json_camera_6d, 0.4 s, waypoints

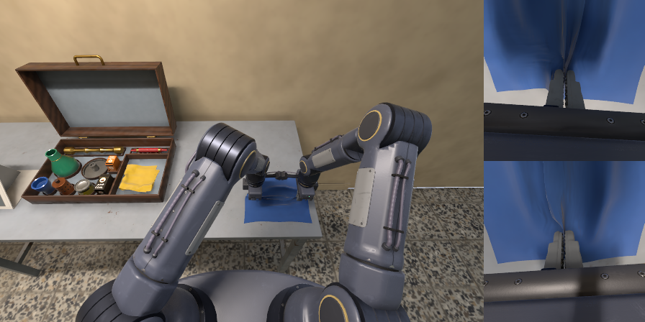R 233 147 886, 0 62 79, 1 -79 62, 2. L 49 145 888, 0 61 79, -2 79 -61, 3. Base. Head 0 52. Camera 800, 0 -62 -78
{"right": {"position": [0.233, 0.147, 0.886], "rotation": [-1.000, -0.008, 0.009, 0.012, -0.786, 0.618], "gripper": 0.002}, "left": {"position": [0.049, 0.145, 0.888], "rotation": [1.000, 0.011, -0.014, -0.017, 0.790, -0.613], "gripper": 0.003}, "base": [0.000, 0.000, 0.000], "head": [0.000, 0.901]}

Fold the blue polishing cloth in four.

{"right": {"position": [0.234, 0.136, 0.874], "rotation": [-1.000, -0.008, 0.011, 0.013, -0.786, 0.619], "gripper": 0.004}, "left": {"position": [0.048, 0.134, 0.875], "rotation": [1.000, 0.012, -0.005, -0.013, 0.786, -0.618], "gripper": 0.004}, "base": [0.000, 0.000, 0.000], "head": [0.000, 0.901]}
